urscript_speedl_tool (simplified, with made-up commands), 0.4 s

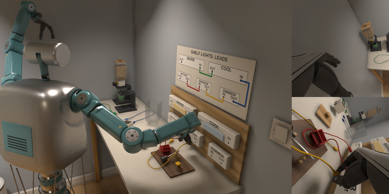R 228 619 1006, 38 91 17, -41 -1 91, 1, tips 15 35 124, 16 58 126, 7 45 63. L -688 121 1557, 0 100 0, -34 0 -94, 96, tips 15 12 123, 21 -106 124, 4 -106 125. Base. Camera 706, 0 34 94, 100 0 0

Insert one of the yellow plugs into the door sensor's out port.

right: speedl(in_tool([-0.003, -0.002, 0.015, 0.00, 0.00, 0.00]), a=5)
right: rq_move(255)
right: set_thumb([-0.001, -0.024, 0.011])
right: set_index([-0.006, 0.024, 0.011])
right: set_middle([0.000, 0.000, 0.000])
left: speedl(in_tool([0.000, 0.000, 0.000, 0.00, 0.00, 0.00]), a=5)
left: rq_move(0)
left: set_thumb([0.000, 0.000, 0.000])
left: set_index([0.000, 0.000, 0.000])
left: set_middle([0.000, 0.000, 0.000])
set_base([0.000, 0.000, 0.000])
